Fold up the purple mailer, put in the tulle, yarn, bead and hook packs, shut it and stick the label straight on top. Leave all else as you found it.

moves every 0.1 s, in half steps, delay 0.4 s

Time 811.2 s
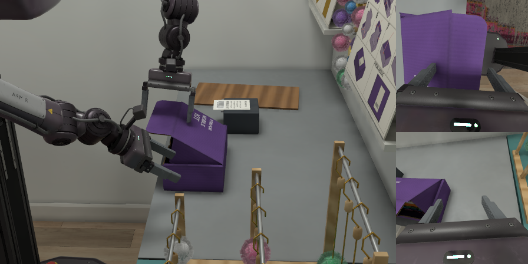C526 R484655527576561522519511402091e389571464 L472651583490596475401492509110e462556666

R596512513502480528500e627498572 L492542503498500477500
R580516536501482525500 L494536504498500481500
R562520561501484521500 L494528504498500486500
R530526590499492511500 L496522503498500490500
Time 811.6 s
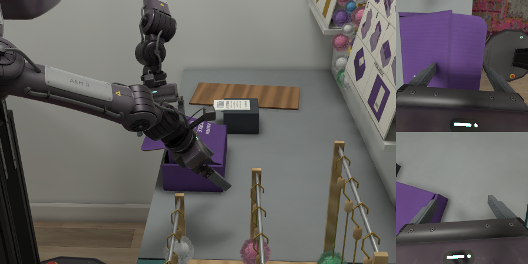C526 R510658527554577535533519407110e408573469 L469662583513595473402516509110e457562670

R499532608498498504500 L498514504498500495500
R482540602 L496508503
R479542581
R476546555
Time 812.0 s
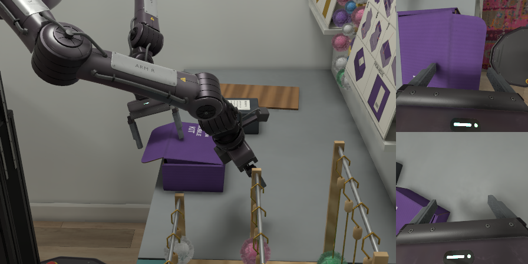C526 R527661537536583542540527413110e434572488 L469668583526592472405529508110e454566671

R476544535
R484528515
R496508505
hold
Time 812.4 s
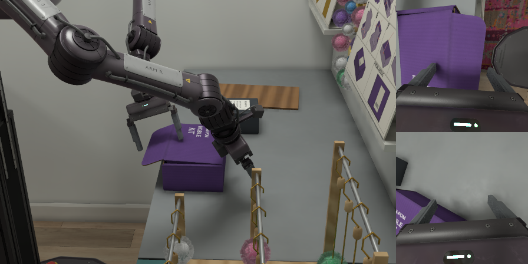C526 R524670557535584542540527413110e438578501 L468669584528592471405531508110e454567671

hold
hold
hold
hold
R498500499
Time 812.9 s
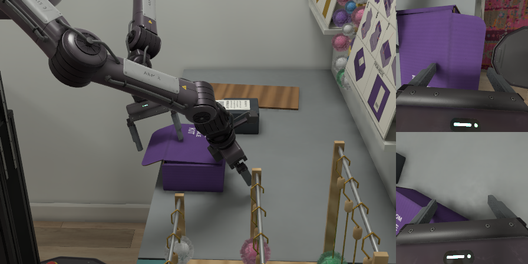C526 R522675561535584542540527412110e437580505 L468669584527592471405531508110e454567671

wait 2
R497500501 L512504499501500498500
R496500500 L521506497500500496500
L524506496
R496502500 L521504499500498496500
L523502498499498493500
R496502500500498500500 L527500500499500488500e509492495
L531494499499500484500
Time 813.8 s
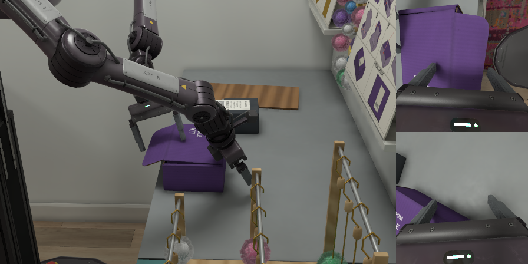C526 R522674561535584542540527412110e437580505 L471670583529591471406532508110e454567670

L532490498497498483500
L535486497499496488500
L538482496
L533480496499498506500
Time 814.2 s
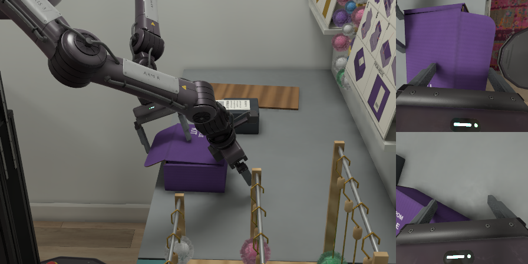C526 R522674560536584541539527412109e437580504 L475670583533590471407537509110e455567670

L526478497500498518500
L519476498500498522500
L518478500500498522500
L527486500500498522500
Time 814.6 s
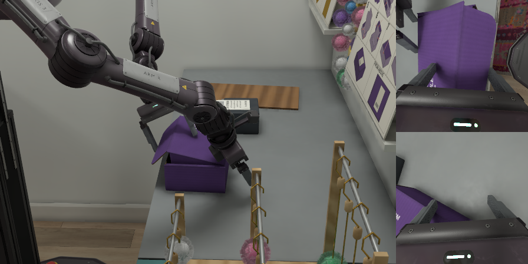C526 R523674560536584541539527412109e437580504 L480667583540587471411544508110e456565670

L537494498501498521495
L545502495501500521500e523488462
L546504496501500516470e523486462
L521504499500498500500
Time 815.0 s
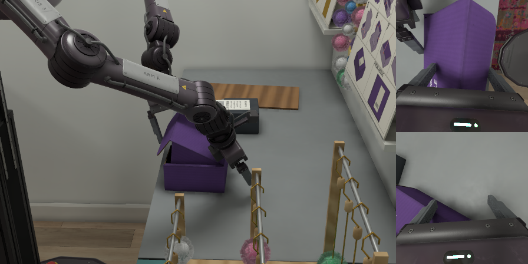C526 R522674560535584542539527412109e437581504 L484662582527592472405530508110e457563670

L491504500498498486500
R492504503 L481504502499500488500
hold
L496506500500500500500
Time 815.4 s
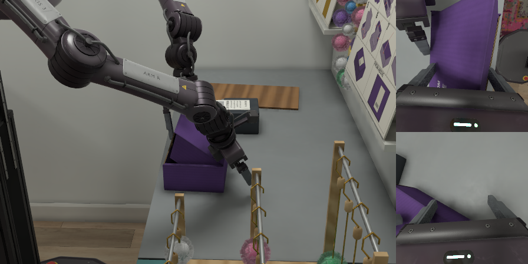C526 R522674560535584542540528412109e437580504 L492662582512595473402515509105e461561663

hold
hold
hold
L491506500501500507506
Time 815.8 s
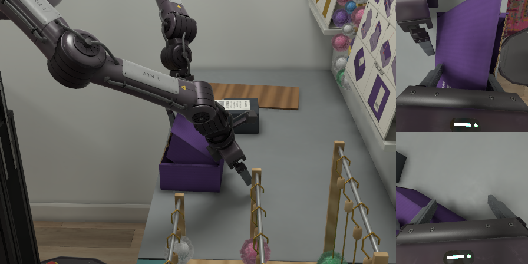C526 R521674561534584542541527413110e436581504 L491662582520594472403523508081e460561665

L486508502500502513512
L481510502501502516500
L479510501501500516517
L481508502501500516500
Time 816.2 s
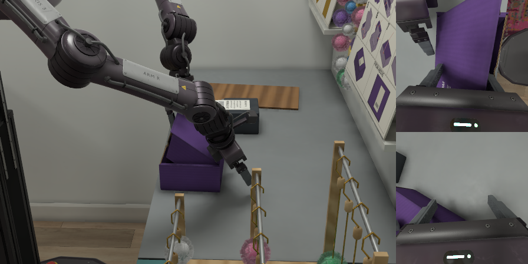C526 R521674561534584542541527413110e437581504 L491662582520594472403523508081e460561665

L487508500500500513500
L491510500501500512500
L493510501501500512500
L493510501
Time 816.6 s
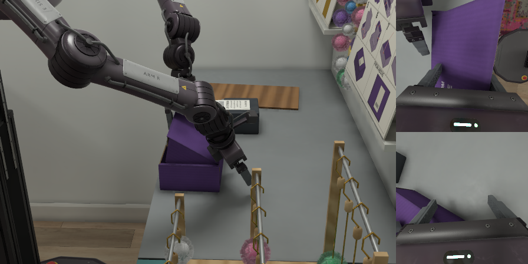C526 R521674561534584542541527413110e437581504 L489663582512596473401515509093e460561664

hold
hold
L495508502500500504506
L490510502501500507500
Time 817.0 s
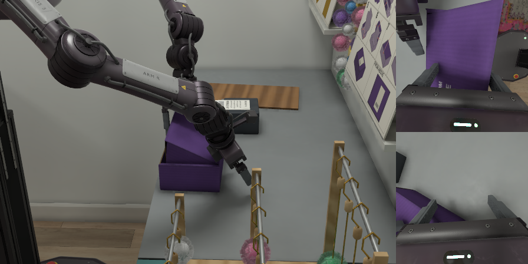C526 R521674561535584542541527413110e437581504 L488663582505596473401508509099e461561663

L486510502500500509511
L481512502502500510500
L481512502501500512500
L487510500500500513500
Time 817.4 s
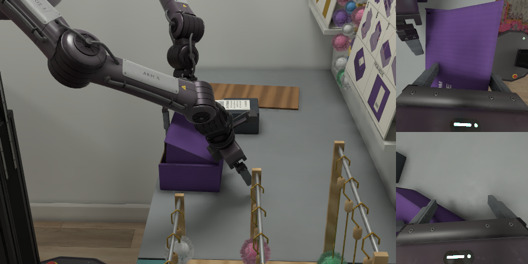C526 R521674561535584542541527413110e437581504 L488663582505596473401507508099e461562662

L488508501502500514500
L490508502503500512500
L493508501501500512500
L493508501501500512500
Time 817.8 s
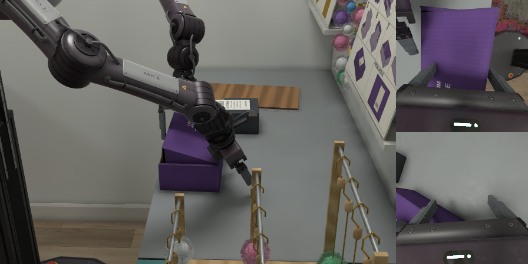C526 R521674561535584542541527413110e437581504 L486664582500596474400503508110e461562662

L493510501501500512500
L493510501501502512500
L493510501501500512500
L494510499499500511500
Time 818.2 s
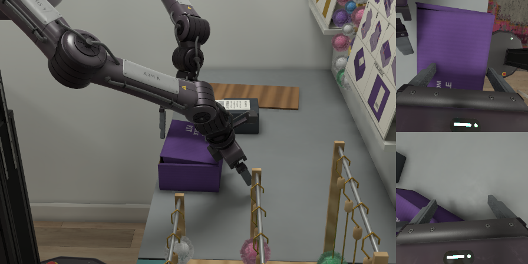C526 R521674560534584542541527413110e437581504 L485665582493596475400495508110e462562659

L493510501500500509500
hold
hold
R502456496498498499500e506480469 L495466520502500496460
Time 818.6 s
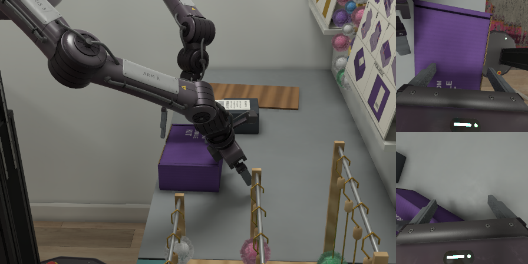C526 R521674561534584542541527413110e437581504 L485665582487596475401488508110e462563656

R501416494496496498460 L499428544503498484460
R487422494489486495460 L508434575507496463460
R471452500482476491460 L505468600507494448460e457460613
R468474502479472488500 L508484613506494441460
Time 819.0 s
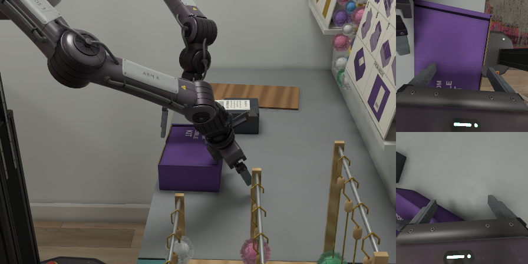C526 R521674561535584542541527413110e437581504 L485665582485596475401487508110e462563656

R469488501481472489460 L509490611508494442460
R473496500482476491460 L508498595507492448465
R479496499486480493460 L507504579506494456500e430496562
R479498497487482494460 L507506572506496461500e437500548
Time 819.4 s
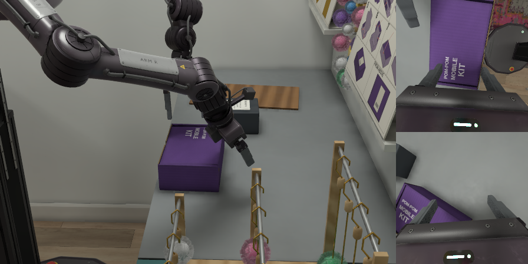C526 R520661559534585540548521415109e436575493 L486654594505597478400507506083e457555677

R479498497486482493460 L506508571506494461500
R478498500486482493466 L504510571504494460500e463516518
R479498501488482492500 L504512571506496461500e464530510
R478498500486480491500 L506514580506496454500e464544501
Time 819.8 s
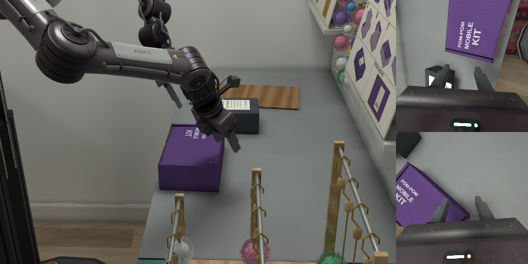C526 R513657560533588533566503425048e435573490 L489652619548586485413549502046e441552695

R476494499484476492500 L506512589507494448500e467558491
R472494498482474491500 L501508572507496457500
R470496499480474490500 L501504531504498478500
R476498499484480492500
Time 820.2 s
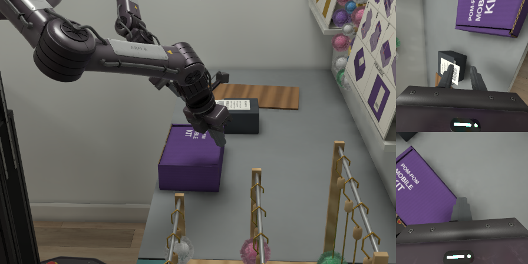C526 R510657560534590529575493434000e435571488 L490654633569572490428569501035e432555701

R487500498493490497500 L500502496
hold
hold
hold
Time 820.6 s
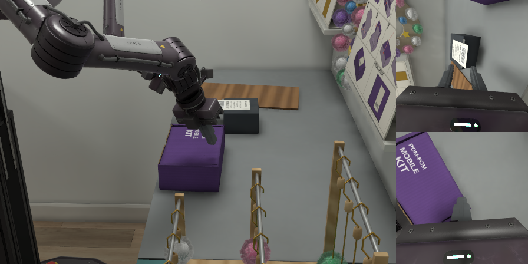C526 R503655560535591522585479453000e436569486 L491656650588548495452588502035e427564699

hold
hold
L497500496
hold
hold
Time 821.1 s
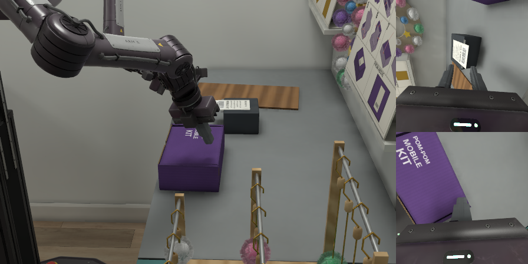C526 R502655560535591521587476457000e436568486 L491656649588547496453588502035e427565698

hold
L516518499500500487495
L536536499498500472500
L543540498498500468500
L541536498499500469500
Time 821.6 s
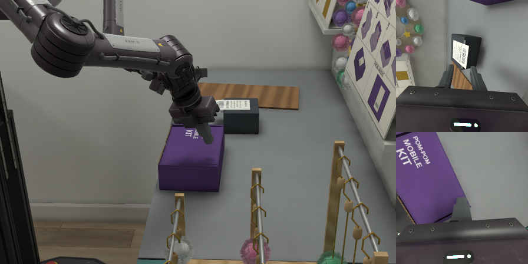C526 R502655560535591521587476457000e436568486 L491656649588547495453588502035e427565698

L538530498501500476500
L537522498500500487500
L537514498
L532510498501500498500
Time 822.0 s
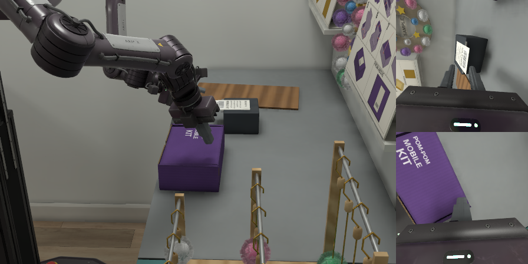C526 R502655560535591521587476457000e436568486 L499662649595530495470596501030e428576689

L520506501
hold
hold
L498500499500500500470
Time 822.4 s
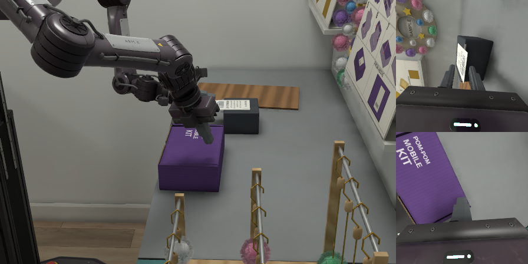C526 R502655560535591521587476457000e436568486 L507666649598521494479598501030e428585679

hold
hold
hold
hold
hold
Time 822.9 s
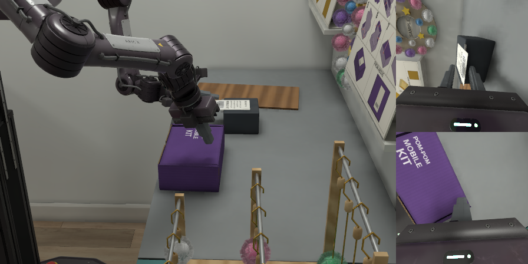C526 R502655560535591521587476457000e436568486 L509667649598520494480598501030e429586678

hold
hold
L489464499
L478426494
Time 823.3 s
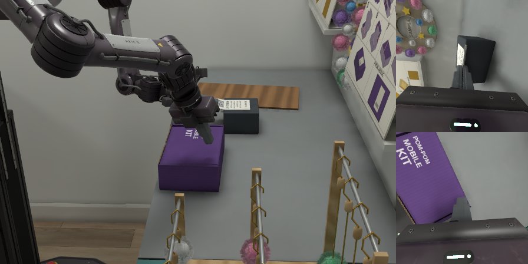C526 R502655560535591521587476457000e436568486 L509667649598520494480598501000e429586678

L465422476
L463434453e486474533
L460460425500502500500e472508507
L460484408e466536484
L461498401501502498500e462550468
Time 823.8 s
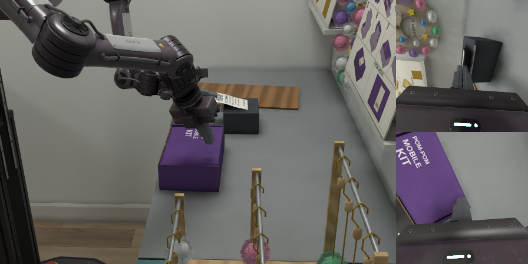C526 R502655560535591521587476457000e436568486 L507659648598521494479598501000e429580684

L461500401e456552461
L460500403501502498500e451550454
L458500402e447548448
L458502402498502499500e445546443
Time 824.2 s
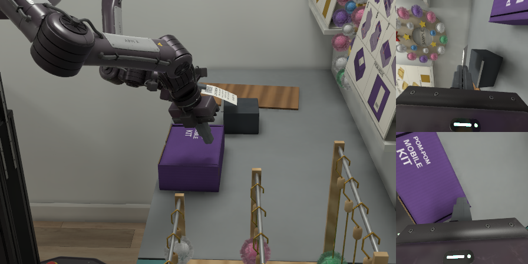C526 R502655560535591521587476457000e436568486 L499650634597521494479598501000e424581686

L462504404e442544437
L468510409500502500500e442538432
R500502504 L476516415e455530427
R498508528501500512500 L484522422
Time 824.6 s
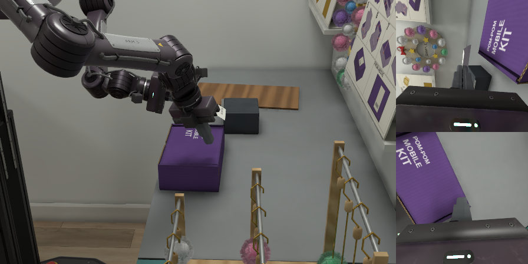C526 R502655560535591521587476457000e436568486 L490649612598521492479598502000e413593676

R496516556502498528500 L492528429
R497518567502500532500 L495534442
R495522566501500529500 L493538454
R494526555500500518500e532498573 L490540475
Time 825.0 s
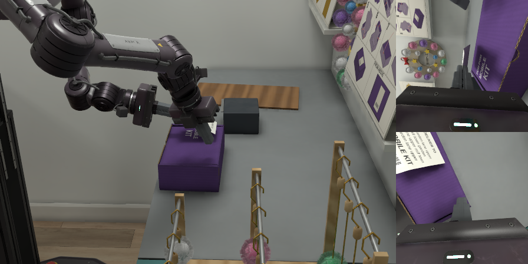C526 R502655560535591521587476457000e436568486 L484651592597521491479598502000e401602660

R496526540500500509500e519498553 L486538491
R498516519 L489524499
R497506505
hold
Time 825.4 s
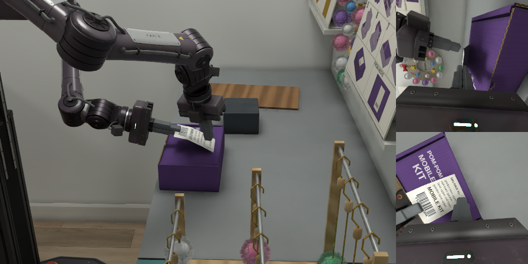C526 R502659573515596523590496457000e444571503 L482658579597521491479598502000e399605644

hold
hold
hold
L499502502
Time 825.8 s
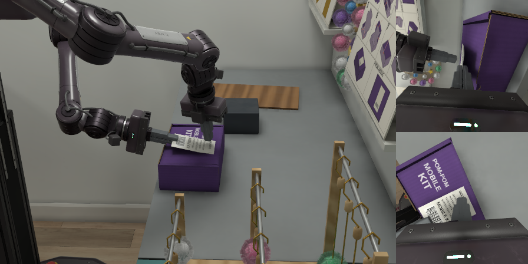C526 R501662578511597523590500457000e447571510 L480663578597521491479598502000e398605640

L498502504
hold
hold
hold
R498514499
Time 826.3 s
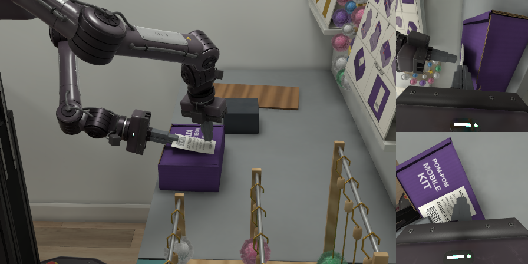C526 R501662578511597523590500457000e446571510 L481663578597521491479598502000e398605640

R498524499
R497528501
R497524501 L500502500
hold
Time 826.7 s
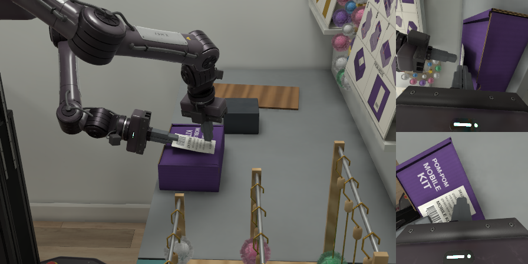C526 R502663578511597523590500457000e446571510 L481663578597521491479598502000e398605641

R498512499 L498502499500500500512
hold
hold
hold
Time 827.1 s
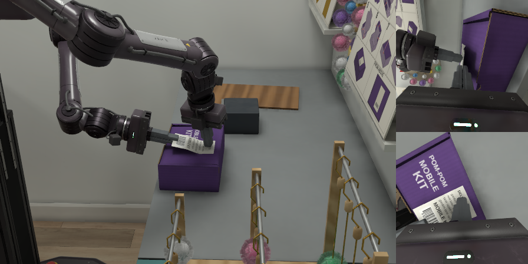C526 R501667578511597524590500457000e446572512 L481663578597521491479598502000e399605641

hold
L493502501
L484502501
L474502503
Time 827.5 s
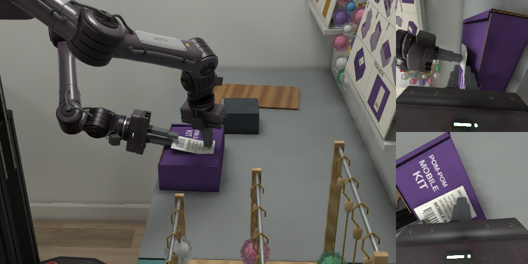C526 R501667578511597524590500457000e446572512 L481663578597521491479598502012e399605640

L471500504
L470500503
L470500503
L481502502
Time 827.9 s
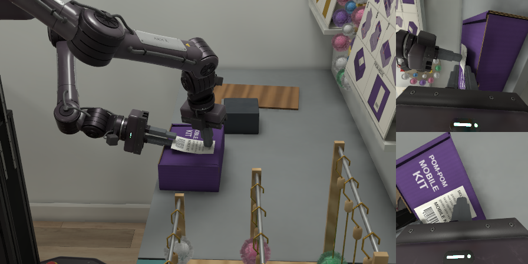C526 R501667578511597524590500457000e446572512 L478663578597521491479598502012e398605641

hold
hold
hold
hold
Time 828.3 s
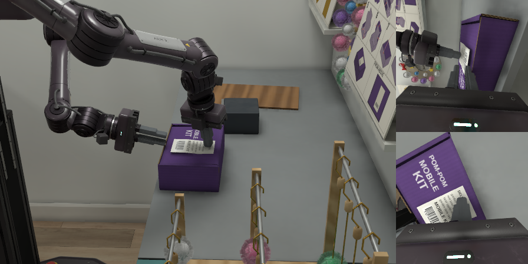C526 R501667578511597524590500457000e446572512 L472662579597521491479598502012e394605642

L494488546e473494556
R497510501 L490474591500500504510e452482604
R497498501 L496474611500502509500e467470624
R490488502 L504482611500502513519
R462488504 L509486611502500519500
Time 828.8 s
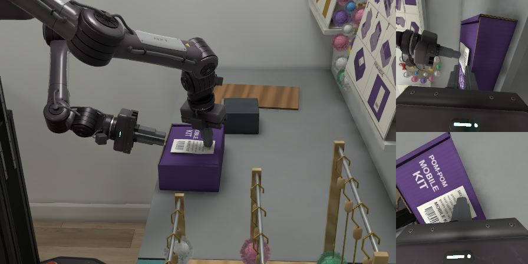C526 R501667578511597524590500457000e446572512 L472662579597521491479598502012e394605642

R437498503 L508486608502500519519
R448508502 L504486606502500519500
R478514500 L505486605502500519509
R496518500 L509488606502500519500
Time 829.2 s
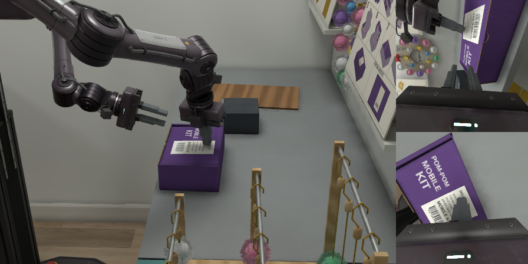C526 R500666579511597523590500457000e446572511 L472657601596528491472596502022e387599666

R500516500 L510490600502500519500
R498500499 L504494562
R489488499 L499498520
R462488502
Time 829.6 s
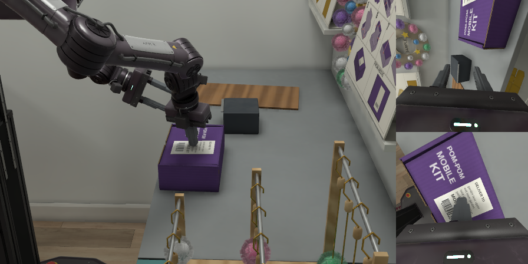C526 R491667579511597523590500457000e442575506 L474653627589544491456590504050e389585689

R437498501
R449508500 L497502496500500500500
R478514500 L498502499
R496518503
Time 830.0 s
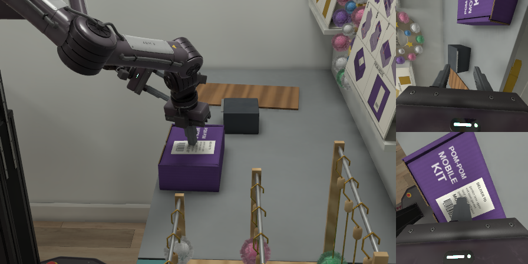C526 R490665580511597523590500457000e442575505 L475652639586550491450587505050e392574700

R499518502
hold
hold
hold
